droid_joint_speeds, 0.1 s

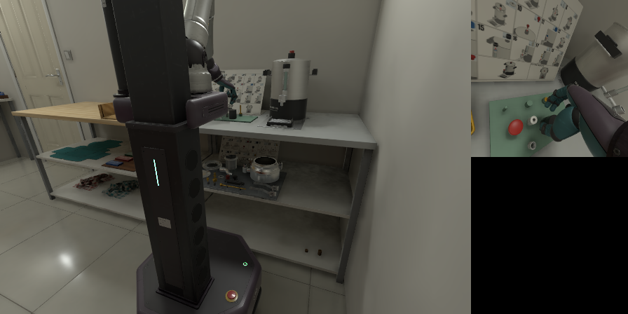R joints -13 40 11 101 -67 44 116, 569 92 874, 0 0 -100, 72 -69 0, 31, tips 15 24 125, 23 70 125, 6 70 126, -10 40 66, -21 39 59. Torso joints 664. Base. Camera -598 -419 1044, 86 35 -37, 37 -93 -2

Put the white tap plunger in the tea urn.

[-0.06, 0.15, -0.08, -0.04, -0.10, -0.07, 0.14, 0.67, 0.000, 0.000, 0.000, 0.000, 0.000, 0.000, 0.000, 0.000, 0.000, 0.000, 0.000, 0.000, 0.000, 0.000, 0.000, 0.000, 0.000, 0.000, 0.00]
